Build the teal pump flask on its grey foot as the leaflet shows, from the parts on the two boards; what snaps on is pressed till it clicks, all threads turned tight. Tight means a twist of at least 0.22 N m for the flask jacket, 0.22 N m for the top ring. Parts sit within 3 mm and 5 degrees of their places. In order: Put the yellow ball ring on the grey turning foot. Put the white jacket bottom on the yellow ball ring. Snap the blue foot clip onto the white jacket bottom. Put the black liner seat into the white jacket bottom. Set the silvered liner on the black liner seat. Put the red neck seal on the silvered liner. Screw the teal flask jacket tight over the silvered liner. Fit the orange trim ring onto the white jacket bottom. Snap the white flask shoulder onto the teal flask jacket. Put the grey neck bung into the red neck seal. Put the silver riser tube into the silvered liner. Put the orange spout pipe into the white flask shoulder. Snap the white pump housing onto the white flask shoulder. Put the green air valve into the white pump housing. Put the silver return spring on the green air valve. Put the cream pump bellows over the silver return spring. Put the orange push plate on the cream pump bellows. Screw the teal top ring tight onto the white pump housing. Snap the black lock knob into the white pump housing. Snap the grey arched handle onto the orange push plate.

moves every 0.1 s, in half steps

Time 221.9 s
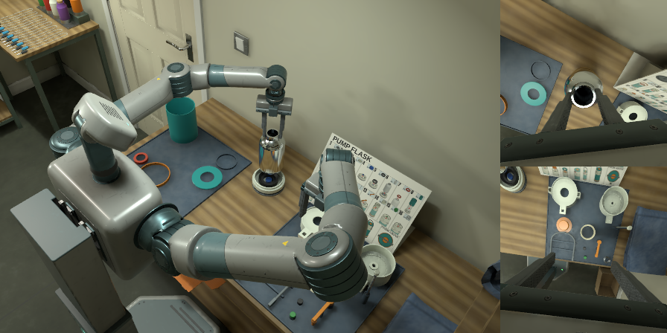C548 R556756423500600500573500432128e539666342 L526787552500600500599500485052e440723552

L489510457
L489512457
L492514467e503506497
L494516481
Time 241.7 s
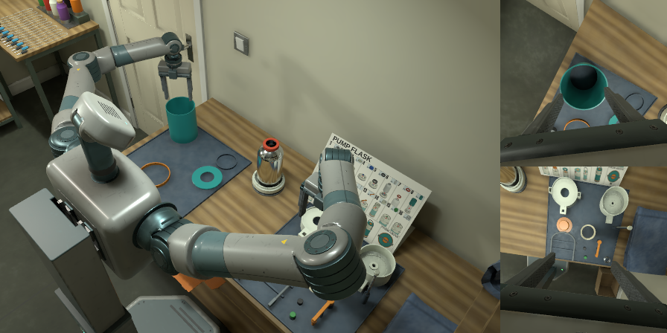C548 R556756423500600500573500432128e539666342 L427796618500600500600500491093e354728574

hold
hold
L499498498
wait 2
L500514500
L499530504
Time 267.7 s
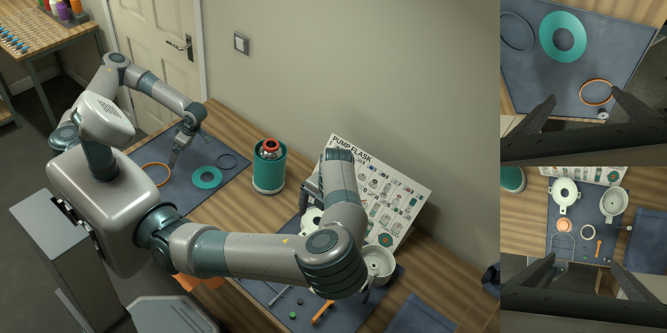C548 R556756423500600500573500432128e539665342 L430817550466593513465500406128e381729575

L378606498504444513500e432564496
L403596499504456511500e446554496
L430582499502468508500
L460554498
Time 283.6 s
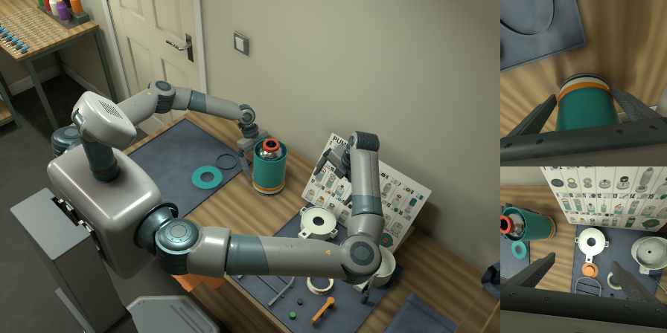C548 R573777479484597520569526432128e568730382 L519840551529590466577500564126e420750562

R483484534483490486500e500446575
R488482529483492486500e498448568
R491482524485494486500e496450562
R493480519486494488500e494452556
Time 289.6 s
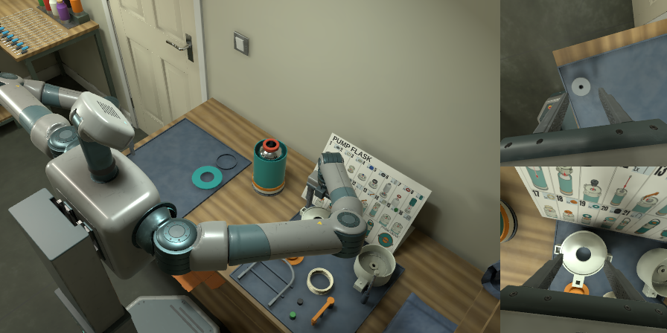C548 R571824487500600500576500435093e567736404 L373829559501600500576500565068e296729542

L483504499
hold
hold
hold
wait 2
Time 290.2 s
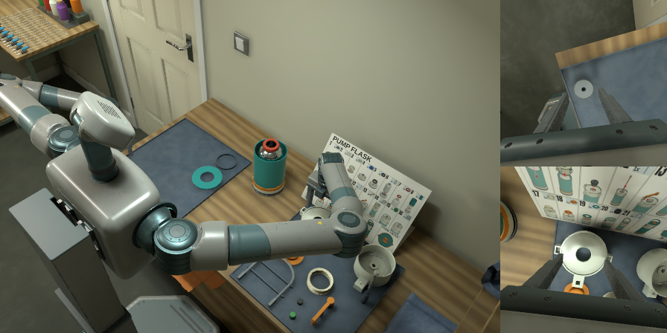C548 R571824487500600500576500435093e567736404 L371830559500600500576500565068e295729541

R503498497 L503496497
hold
hold
R501500496 L501498496
hold
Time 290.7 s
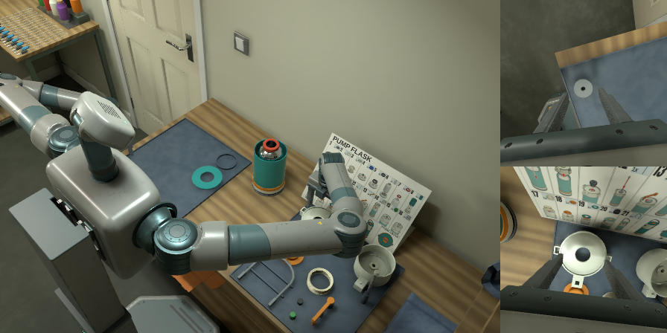C548 R572824487500600500576500435093e567736404 L372830559500600500576500565068e295729541

hold
hold
R499514498
R497530499e497514509
R497546499e495520512
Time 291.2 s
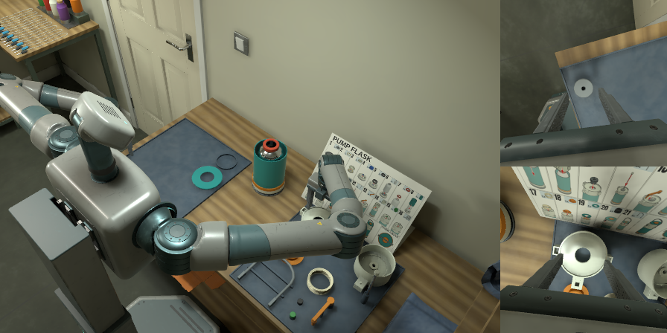C548 R571827487500600500576500435093e566737404 L371830559500600500576500565068e295729541

R497550499e495524516
R499550498e495524516
R499546498
R499532498
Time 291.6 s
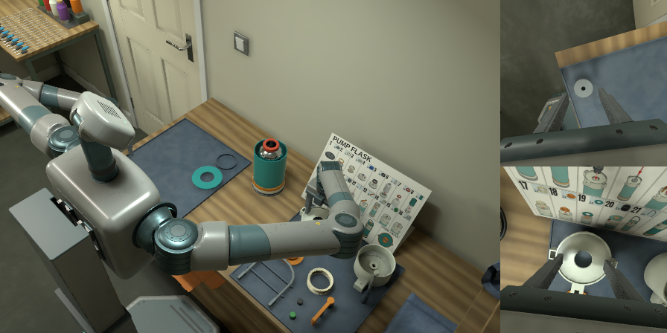C548 R571835487500600500576500435093e566740406 L372830559500600500576500565068e295729541

hold
hold
R499500498500500500520
hold
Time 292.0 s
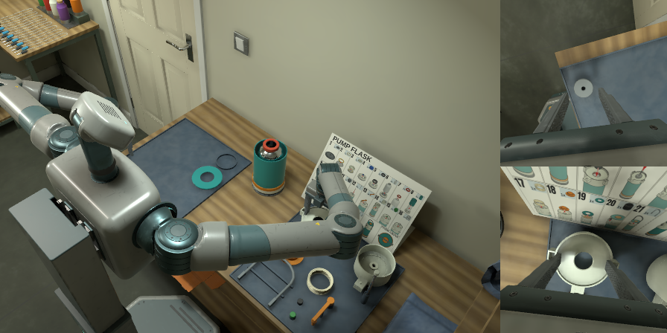C548 R571836487500600500576500435101e565741406 L372830559500600500576500565068e295729541

hold
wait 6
R499496498
R499476498
R499448498
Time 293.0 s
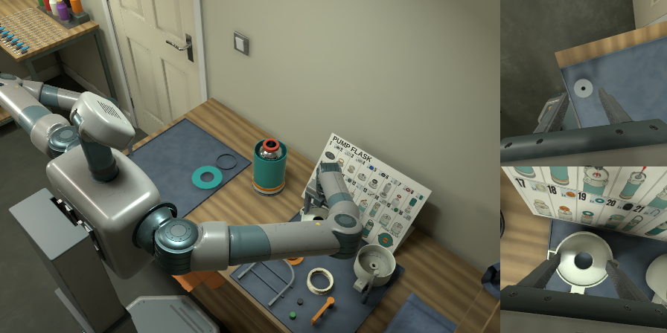C548 R571836487500600500576500435104e566741406 L372830559500600500576500565068e295729541

R498408501500498500500
R494378502500496500500 L499498498
R488356510500490500500e506430498
R481348519500484500500e503422510
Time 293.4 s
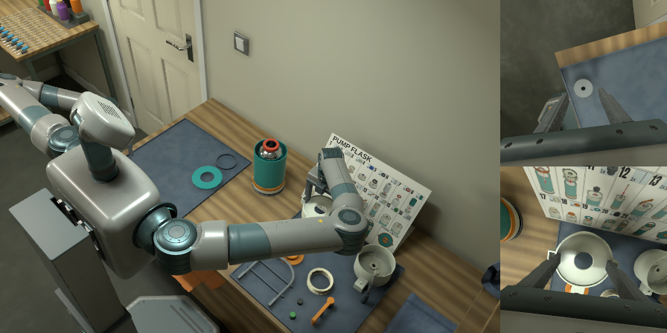C548 R570816488500600500578500437104e567733404 L372830559500600500576500565068e295729541

R470346532501476502500e498424526
R461350543501468502500e492428542
R451356557500458500500e486434557
R441366566500450500500e480434569
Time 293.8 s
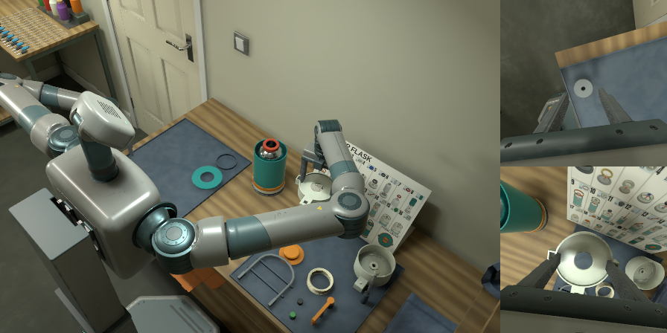C548 R564792496500600500588500453104e566721409 L372830559500600500576500565068e295729541

R430378578500442500500
R422392587500436500500
R415406598500428500500
R409420604500424500500
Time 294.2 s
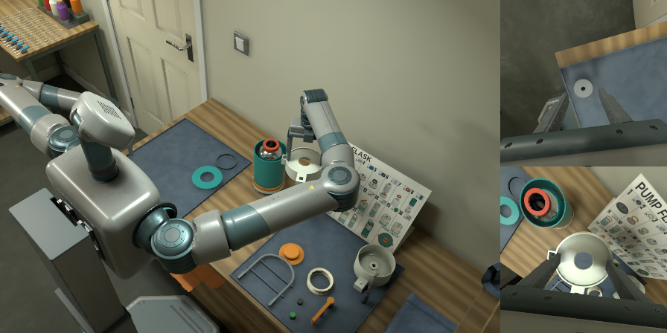C548 R552775511500600500599500488104e561712423 L372830559500600500576500565068e295729541

R404436609500420500500e438468624
R399448613500418500500e430476624
R398464616502416499500e421482629
R396478616502414499500e413492625
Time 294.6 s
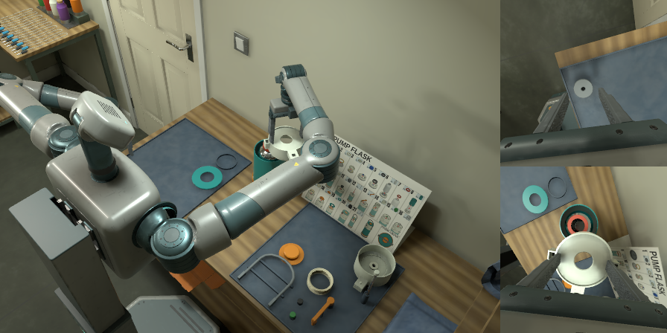C548 R535768530500600500594500534104e551707443 L372830559500600500576500565068e295729541

R400494615502416499500e408502621
R404508607502420499500e405514618
R421524589502434499500e416520595
R440534565502450499500
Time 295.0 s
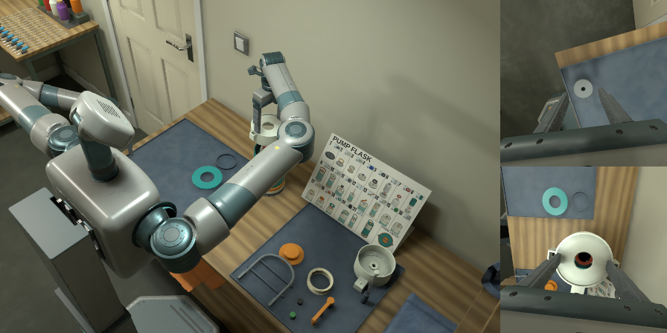C548 R520769547500600500572500570104e536708461 L371830559500600500576500565068e295729541

R467528535502470499500
R484514515
hold
hold
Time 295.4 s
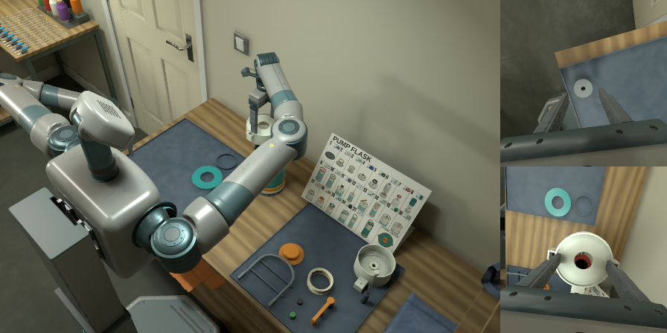C548 R518772550500600500565500576104e532710466 L372830559500600500576500565068e295729541

hold
hold
R501498496
hold
hold
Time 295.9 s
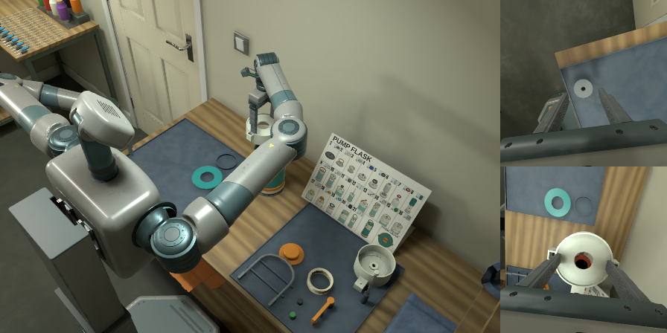C548 R517772551500600500565500576104e532711466 L371830559500600500576500565068e295729541

hold
hold
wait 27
R509510489
R519524481
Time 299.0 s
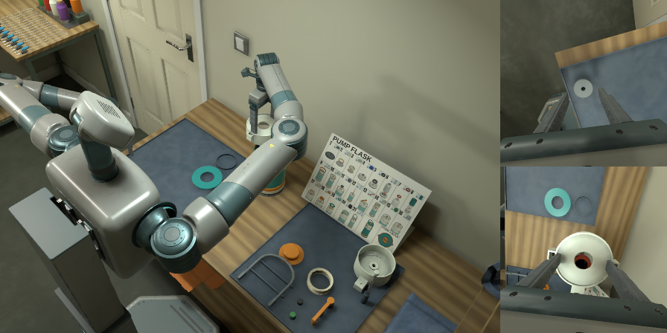C548 R518772550500600500565500576104e532711466 L372830559500600500576500565068e295729541

R527536473
R530542470
R530542470
R529540472
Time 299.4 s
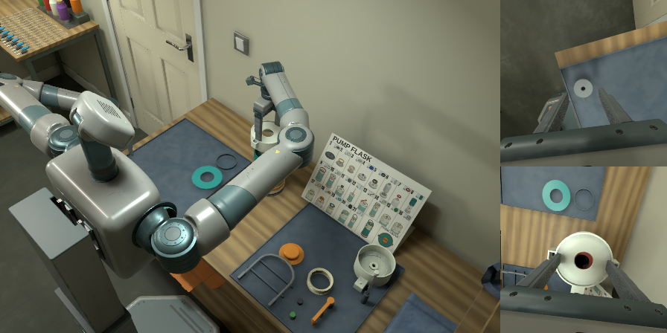C548 R522778547500600500565500576104e537715462 L372830559500600500576500565068e295729541

R521534479
R512528486
R506524492
R502522493
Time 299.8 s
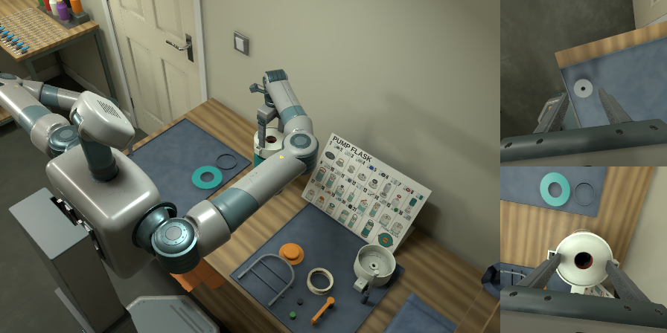C548 R525785544500600500565500576104e540718459 L372830559500600500576500565068e295729541

R501522496
R501522496
R501516496
hold
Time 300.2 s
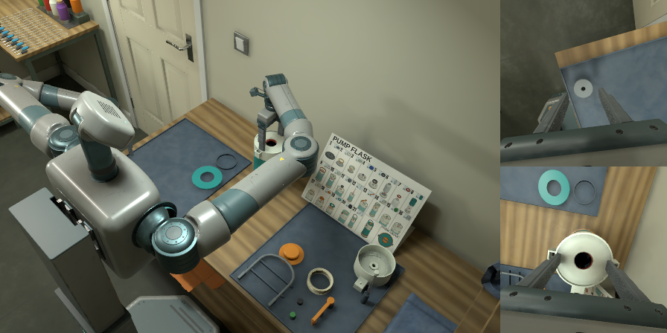C548 R525788544500600500565500576104e540721459 L372830559500600500576500565068e295729541

hold
R499508496
R499514498e495504504
R499522498
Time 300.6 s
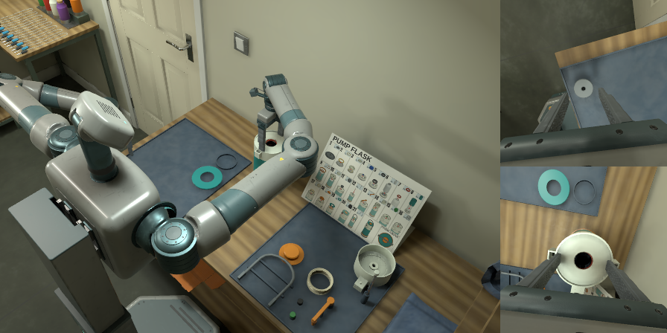C548 R525789544500600500565500576104e540720459 L371830559500600500576500565068e295729541

R501528497
R501534496
R501538497
R501540497
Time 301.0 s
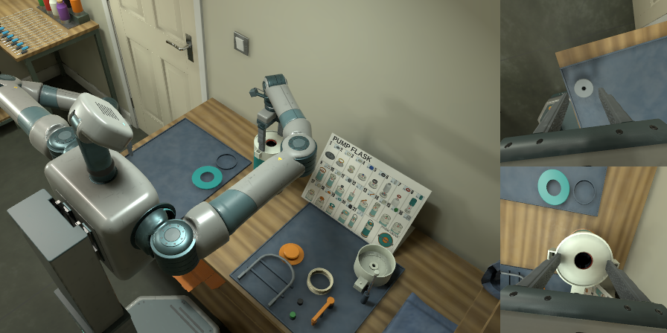C548 R525789544500600501565499576104e539720460 L371830559500600500576500565068e295730541

hold
hold
hold
hold
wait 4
